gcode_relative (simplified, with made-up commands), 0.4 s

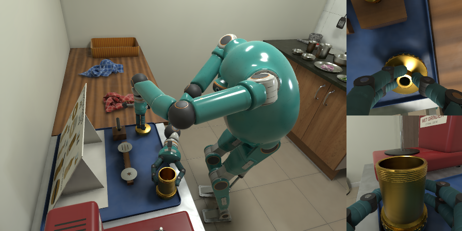R 416 426 57, 13 98 -16, 99 -13 1, 57, tips 0 -39 145, 12 35 146, -12 35 146. L 524 94 48, -2 0 -100, -6 -100 0, 12, tips 0 19 145, 12 -4 145, -12 -16 146. Camera 463 943 737, -8 -80 -59, -100 5 7

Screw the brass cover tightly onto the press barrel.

T1 G91 G1 X0.0 Y0.0 Z0.0 A0.0 B0.0 C0.0 S42.1
T2 G91 G1 X-2.9 Y10.0 Z77.8 A0.9 B-0.1 C38.0 S0.0
T2 M100 (thumb) 0.0 -6.6 -3.8
T2 M100 (index) 0.0 5.0 -2.2
T2 M100 (middle) 0.0 7.6 -4.0
